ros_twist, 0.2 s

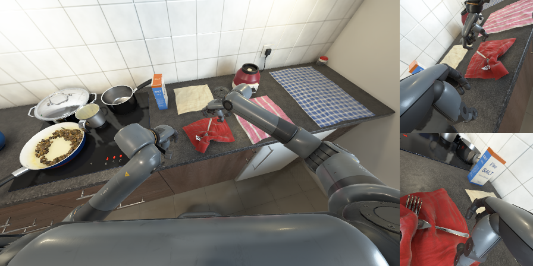R 607 -88 964, -1 0 -100, 59 81 -1, 34, tips 17 11 112, 27 79 111, 6 44 75, -13 41 66. L 409 110 1027, 1 -1 -100, -94 33 -1, 40, tips 17 -18 123, 26 -75 125, 6 -75 124, -15 -75 121. Base. Head -2 55. Camera 122 -2 1520, 57 -2 -82, -3 -100 0

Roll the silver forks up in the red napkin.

right_twist: {linear: {x: -0.003, y: 0.028, z: -0.028}, angular: {x: -0.01, y: 0.00, z: 0.03}}
right_gripper: {position: 0.027}
right_thumb: {thumb_x: 0.001, thumb_y: 0.016, thumb_z: -0.012}
right_index: {index_x: -0.001, index_y: -0.016, index_z: 0.002}
right_middle: {middle_x: 0.000, middle_y: 0.000, middle_z: 0.000}
right_ring: {ring_x: 0.000, ring_y: 0.000, ring_z: 0.000}
left_twist: {linear: {x: -0.020, y: 0.019, z: 0.009}, angular: {x: 0.01, y: 0.01, z: -0.04}}
left_gripper: {position: 0.040}
left_thumb: {thumb_x: 0.000, thumb_y: 0.000, thumb_z: 0.000}
left_index: {index_x: 0.000, index_y: 0.000, index_z: 0.000}
left_middle: {middle_x: 0.000, middle_y: 0.000, middle_z: 0.000}
left_ring: {ring_x: 0.000, ring_y: 0.000, ring_z: 0.000}
cmd_vel: {linear: {x: 0.000, y: 0.000}, angular: {z: 0.00}}
head: {pan: 0.00, tilt: 0.00}
